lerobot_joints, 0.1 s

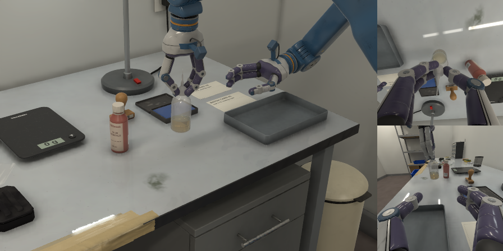R joints 103 -9 67 95 -79 -56, 619 77 848, 3 99 -14, 100 -3 0, 68, tips 0 -43 145, 12 42 146, -12 42 146. L joints 142 14 90 -12 -48 -103, 591 302 906, 6 -2 -100, 21 98 -1, 9, tips 0 13 145, 12 -10 146, -12 -16 146. Torso joints 632. Camera -288 1016 1404, 68 -57 -46, -63 -77 2
{"right_j1.pos": 102.6, "right_j2.pos": -8.6, "right_j3.pos": 67.1, "right_j4.pos": 94.5, "right_j5.pos": -78.9, "right_j6.pos": -55.5, "right_grip.pos": 54, "right_thumb_x.pos": 0.0, "right_thumb_y.pos": -43.4, "right_thumb_z.pos": 145.2, "right_index_x.pos": 11.5, "right_index_y.pos": 41.8, "right_index_z.pos": 146.5, "right_middle_x.pos": -11.5, "right_middle_y.pos": 41.6, "right_middle_z.pos": 146.1, "left_j1.pos": 142.0, "left_j2.pos": 13.5, "left_j3.pos": 90.1, "left_j4.pos": -11.8, "left_j5.pos": -47.5, "left_j6.pos": -103.0, "left_grip.pos": 7, "left_thumb_x.pos": 0.0, "left_thumb_y.pos": 13.3, "left_thumb_z.pos": 145.0, "left_index_x.pos": 11.5, "left_index_y.pos": -10.4, "left_index_z.pos": 145.7, "left_middle_x.pos": -11.5, "left_middle_y.pos": -15.7, "left_middle_z.pos": 146.3, "t1.pos": 632.4}

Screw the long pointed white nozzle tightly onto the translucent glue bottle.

{"right_j1.pos": 102.6, "right_j2.pos": -8.6, "right_j3.pos": 67.0, "right_j4.pos": 94.3, "right_j5.pos": -79.0, "right_j6.pos": -55.4, "right_grip.pos": 54, "right_thumb_x.pos": 0.0, "right_thumb_y.pos": -43.4, "right_thumb_z.pos": 145.3, "right_index_x.pos": 11.5, "right_index_y.pos": 42.0, "right_index_z.pos": 146.5, "right_middle_x.pos": -11.5, "right_middle_y.pos": 42.5, "right_middle_z.pos": 146.1, "left_j1.pos": 142.9, "left_j2.pos": 20.6, "left_j3.pos": 89.2, "left_j4.pos": -21.0, "left_j5.pos": -50.4, "left_j6.pos": -80.7, "left_grip.pos": 0, "left_thumb_x.pos": 0.0, "left_thumb_y.pos": -7.5, "left_thumb_z.pos": 134.2, "left_index_x.pos": 11.5, "left_index_y.pos": 2.7, "left_index_z.pos": 139.7, "left_middle_x.pos": -11.5, "left_middle_y.pos": 4.4, "left_middle_z.pos": 137.3, "t1.pos": 632.4}
